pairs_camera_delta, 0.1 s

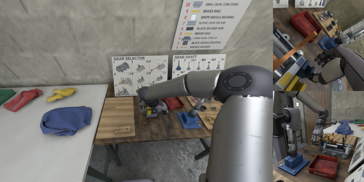R 137 132 558, 0 75 66, 100 -5 6, 32, tips 11 17 105, 17 61 105, 3 62 105, -11 62 102. Base. Camera 519, 0 -75 -66

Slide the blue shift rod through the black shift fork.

position x=+1 y=+2 z=-1 rotation rx=+0.0 ry=+0.1 rz=+0.1 grip=-4 thumb thumb_x=+3 thumb_y=+4 thumb_z=+0 index index_x=+0 index_y=-3 index_z=+0 middle middle_x=+1 middle_y=-1 middle_z=+0 ring ring_x=+0 ring_y=-2 ring_z=+0 | base forward=+0 left=+0 turn_left=+0.0
